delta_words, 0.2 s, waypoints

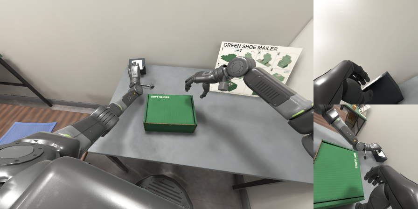R 183 452 424, -7 100 4, -82 -8 57, 60, tips 15 9 124, 21 85 125, 4 84 125, -12 85 121, -27 87 109. L -142 547 741, -11 47 87, 5 88 -47, 19, tips 15 -29 124, 21 -63 125, 4 -63 125, -12 -63 122, -28 -66 109. Base. Head 20 51. Camera 624, -1 79 61, 100 1 0

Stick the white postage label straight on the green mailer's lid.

R right 0t500500500i500499500m500500500r500500500l500499500 L right 0 close 8t500497500i500505500m500505500r500505500l500505500 B500500500 E501499
